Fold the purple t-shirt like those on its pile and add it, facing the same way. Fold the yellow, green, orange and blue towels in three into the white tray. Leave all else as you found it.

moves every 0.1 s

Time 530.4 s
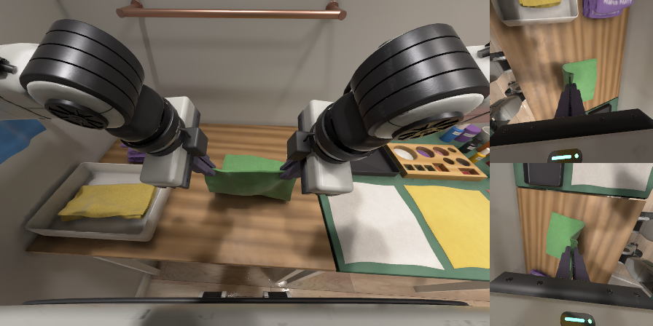C551 R520579306489592537494536407006e602523287 L476579308516592535506464593002e391526289 E500550

R499517485493500501500 L499516485494500501500e500504501
R500517486493500500500 L499516486494500501500e498503500
R499516486494500500500 L499516487493500500500
R499515487495500500500 L499516487493500500500
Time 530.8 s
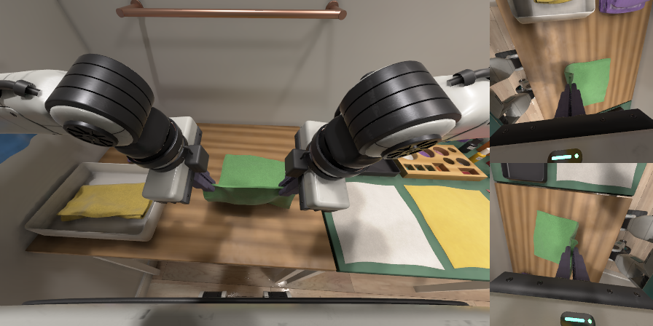C551 R519586300488595529494528404006e602527288 L476585303515595527506472596002e391528289 E500550

R499515488495500500500 L500516488494500500500
R500516488494500501500 L500516488495500500500
R499515489494500501500 L499515488495500500500
R499514489495500500500 L499514489495500500500
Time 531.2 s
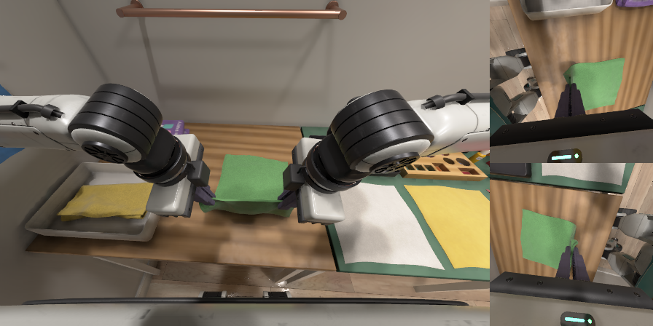C551 R519593294487597520493519402006e602531288 L476593297515597518506481598002e390532289 E500550

R499514489495500500500 L499514490495500501500
R500513490495500500500 L500513491495500501500
R500508495 L500508494
hold
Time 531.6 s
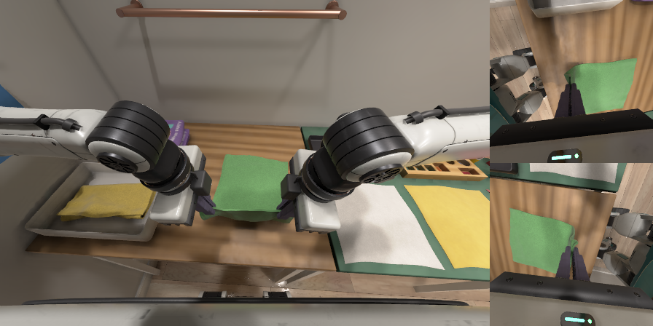C551 R519598291487598515493514401006e602535288 L475598294514598513506486599002e391535290 E500550

hold
hold
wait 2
R501506500497501501500 L501506502497501500500
R502512501495502501500 L502511504494502500500
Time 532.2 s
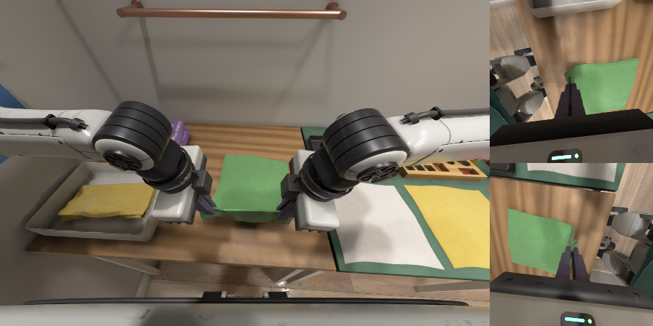C550 R519600291487598512492511401006e603536288 L476600294514598510507489599002e391536290 E500550

R503513502494502500500 L503513505493502500500
R502512503493502500500 L502512506493502500500
R501510505492502501500 L502510509493502501500
R502508508492501502500 L502508512493502501500
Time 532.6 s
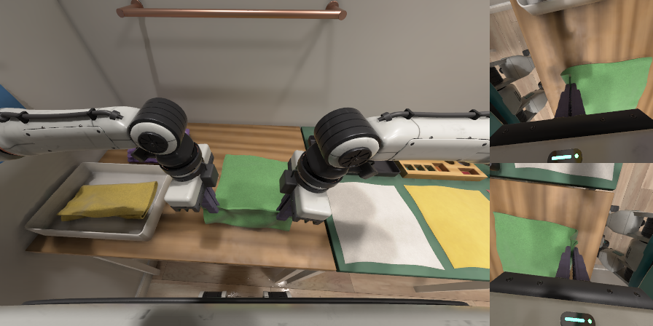C551 R520605293486599501490500401006e604539287 L477604298514599499510500599002e393539291 E500550

R502507511492501501500 L502507514492502501500
R502506514492502501500 L502507517492501501500
R502506516492502501500 L503507519492501501500
R502507516492501501495 L503506519492501501500
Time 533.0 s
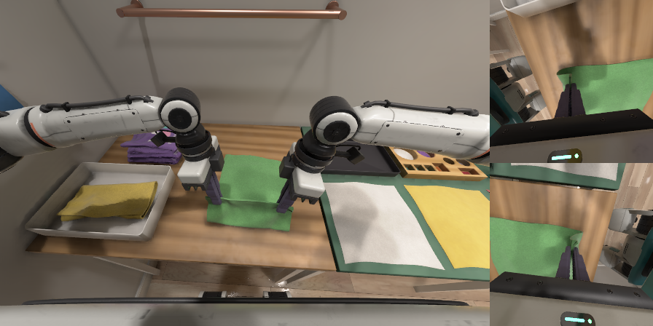C551 R521608299484598489487487402006e604542287 L478608305512598485512513598002e397542293 E500550

R502508515492501501500 L503507518492501501500
R503508515493501501500e495503503 L503508518492501500500
R503508515493501501500e494502504 L502509517493501501500
R502509515493501501500 L502509517493501501500
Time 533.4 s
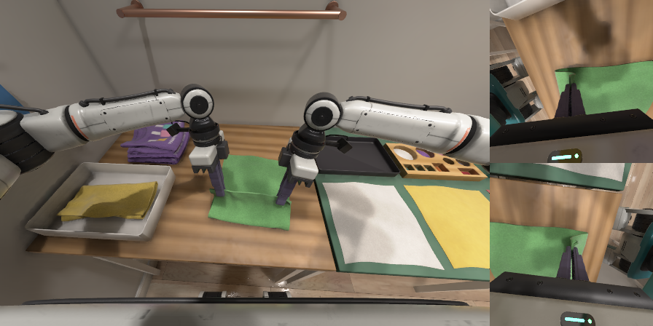C551 R522611305483596479487476404004e602544288 L479611312511596474513524596002e404545297 E500550

R503510514493501501500 L503510516493500501500
R503509513493501501500 L503510515494500501500
R502509512494501501500 L502510514494501501500
R502510512494500500500 L502510513494501501500
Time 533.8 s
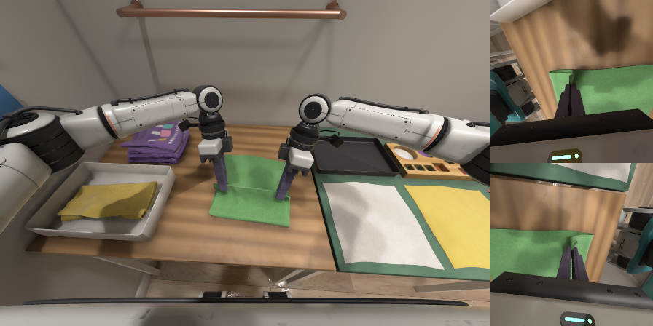C551 R523615312481593467486465408004e598547290 L480616320509592462514536592002e413548300 E500550

R502511512495500500500 L502510511495500501500
R501511510495500501500 L501510510496500501500
R501511509496500501500 L501511509496500501500
R501509508497500500500 L501510508497500501500
